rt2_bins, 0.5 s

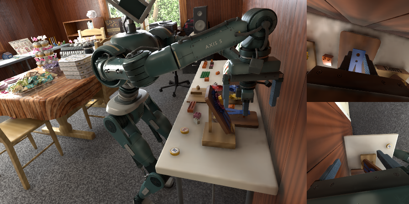R 583 -258 280, -1 0 -100, -93 -36 1, 110. L 545 83 52, 0 0 -100, 18 -98 0, 35. Base. Camera 623 -790 560, -50 74 -45, 86 50 -13

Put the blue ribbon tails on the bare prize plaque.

0 128 128 128 128 128 128 0 129 128 127 128 128 127 180 128 128 128
